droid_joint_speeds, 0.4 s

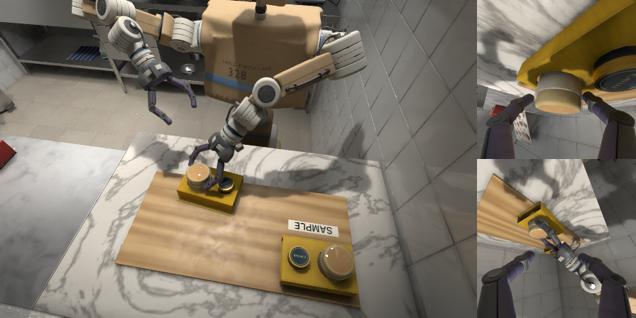R joints 144 61 -112 126 -44 22 37, 393 -179 214, 37 63 -68, -76 63 16, 70, tips 0 -44 146, 0 43 146. L joints 117 -5 -120 81 -27 3 53, 503 -110 76, 39 -55 -74, 72 68 -12, 79, tips 0 51 146, 0 -45 147. Torso joints 444. Base. Camera 883 75 662, -61 -11 -78, -17 98 0

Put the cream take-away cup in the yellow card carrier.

[0.01, 0.00, 0.01, 0.00, 0.00, 0.01, 0.01, 0.44, 0.000, 0.000, 0.000, 0.000, 0.000, 0.000, 0.27, 0.15, 0.06, 0.22, -0.05, 0.10, 0.12, 0.23, 0.000, 0.002, 0.000, 0.000, -0.013, 0.000, -0.003, 0.000, 0.000, 0.000]
